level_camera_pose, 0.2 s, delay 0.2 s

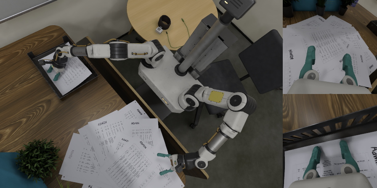R -337 1025 463, -44 82 -36, -63 0 77, 50. L 276 901 -32, -86 50 -10, -11 0 99, 72. Camera 1046, 18 92 34, 98 -19 0
R416756366456582464437500577050 L569725242414550490489500599072

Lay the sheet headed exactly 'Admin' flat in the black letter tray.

L568725243414550491490500599072
